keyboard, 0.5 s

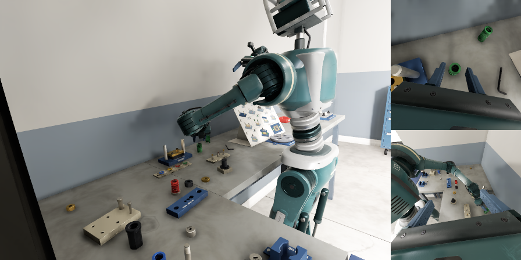R 265 -6 1219, -62 44 -65, -76 -11 64, 110. L -8 376 1255, -12 75 65, 98 -1 19, 48. Base. Camera 461, -2 24 97, 100 8 0

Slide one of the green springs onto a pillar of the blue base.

L> a1 f29 w10
